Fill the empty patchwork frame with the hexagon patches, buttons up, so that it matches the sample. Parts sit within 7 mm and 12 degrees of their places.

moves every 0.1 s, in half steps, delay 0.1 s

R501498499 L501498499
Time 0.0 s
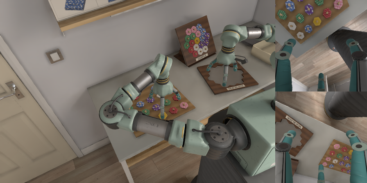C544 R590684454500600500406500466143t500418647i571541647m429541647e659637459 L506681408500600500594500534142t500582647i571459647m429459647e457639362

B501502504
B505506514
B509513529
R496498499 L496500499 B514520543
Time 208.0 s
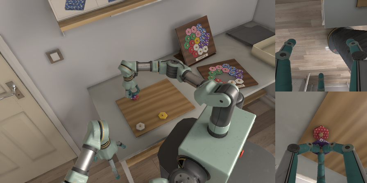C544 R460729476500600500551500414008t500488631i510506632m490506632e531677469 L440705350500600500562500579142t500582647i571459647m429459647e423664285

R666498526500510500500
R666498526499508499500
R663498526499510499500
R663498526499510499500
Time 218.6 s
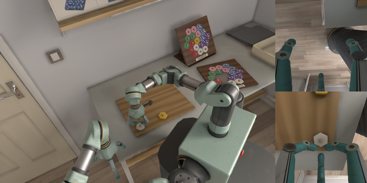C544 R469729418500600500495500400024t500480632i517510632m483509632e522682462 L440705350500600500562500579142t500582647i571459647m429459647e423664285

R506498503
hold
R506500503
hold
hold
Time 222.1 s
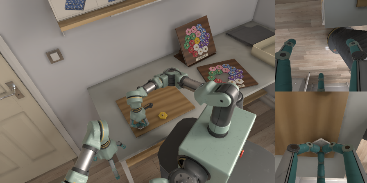C544 R470736419500600500500500400008t500487632i510506632m490506632e524686463 L440705350500600500562500579142t500582647i571459647m429459647e423664285

R594462564e591488559
R614478578500496500500e619498567
R625488584500496500500
R632496588500496500500
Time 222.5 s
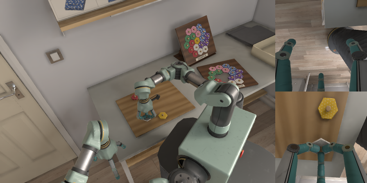C544 R483729429500600500502500400008t500488632i510506632m490506632e537683472 L440705350500600500562500579142t500582647i571459647m429459647e423664285

R632498588500496500500i493497496
R634498587500496500500
R635498585500494500500t500504497
R636496584
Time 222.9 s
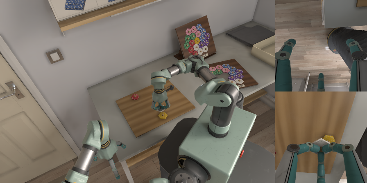C544 R505729444499600500505500400008t500488632i510506632m490506632e563682481 L441705350500600500562500579142t500582647i571459647m429459647e423664285

R635498582500496497500
R636498581500496497500
R636498578
R638498577500494500500
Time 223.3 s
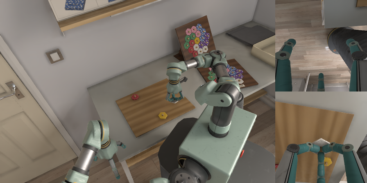C544 R527729458500600500507500400008t500488631i510506632m490506632e593679481 L441705350500600500562500579142t500582647i571459647m429459647e423664285

R639498575
R641498574500494500500
R641496571501496499500
R642496570501496499500
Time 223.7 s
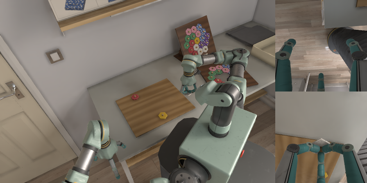C544 R551729471500600499510499401008t500488631i510506632m490506632e621674473 L441705350500600500562500579142t500582647i571459647m429459647e423664285

R642496567501496499500
R643498565501496499500e596474420
R643498565501496499500
R645498564500496500500
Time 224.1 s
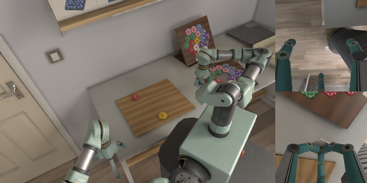C544 R574729483500600499513500401008t500488631i510506632m490506632e640668459 L441705350500600500562500579142t500582647i571459647m429459647e423664285

R645498561500494500500
R642502558
R635508554501496499500e532486456
R616516547501496499500e522494469
